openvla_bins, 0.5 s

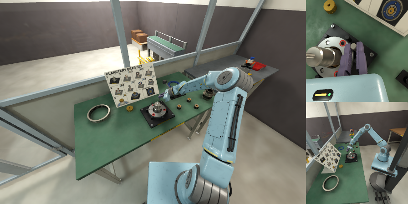R 60 -53 824, -80 23 56, 27 -69 67, 10. Base. Head 2 46. Camera 672, 0 -70 -72

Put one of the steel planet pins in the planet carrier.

99 146 116 128 83 81 1 128 128 128 128 128
